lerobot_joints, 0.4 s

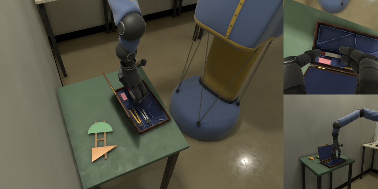R joints 109 19 -119 101 -67 20 83, 724 -33 38, -12 -1 -99, 5 100 -2, 57, tips 0 -41 170, 15 35 171, -15 43 172. Torso joints 573. Camera 1141 470 844, -43 -45 -78, -75 66 2
{"j1.pos": 109.4, "j2.pos": 19.1, "j3.pos": -118.6, "j4.pos": 101.3, "j5.pos": -67.1, "j6.pos": 19.9, "j7.pos": 83.1, "grip.pos": 38, "thumb_x.pos": 0.0, "thumb_y.pos": -41.0, "thumb_z.pos": 170.2, "index_x.pos": 15.2, "index_y.pos": 34.7, "index_z.pos": 170.6, "middle_x.pos": -15.2, "middle_y.pos": 42.8, "middle_z.pos": 171.6, "t1.pos": 573.1}

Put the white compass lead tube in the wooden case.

{"j1.pos": 108.9, "j2.pos": 18.8, "j3.pos": -118.8, "j4.pos": 101.8, "j5.pos": -66.8, "j6.pos": 18.3, "j7.pos": 83.5, "grip.pos": 27, "thumb_x.pos": 0.0, "thumb_y.pos": -35.4, "thumb_z.pos": 168.9, "index_x.pos": 15.2, "index_y.pos": 34.7, "index_z.pos": 170.6, "middle_x.pos": -15.2, "middle_y.pos": 33.1, "middle_z.pos": 169.7, "t1.pos": 573.1}
